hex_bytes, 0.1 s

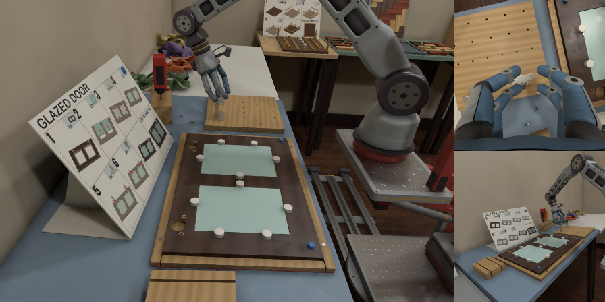R 5 424 1046, 44 89 -9, -19 0 -98, 26, tips 18 -21 147, 18 21 147, -18 21 146, -18 -21 147. Base. Camera 1356, 3 53 85, 100 -5 0

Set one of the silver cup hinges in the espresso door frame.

7857C17F183978B76ECBF800800800800800800800800800800800800800800800
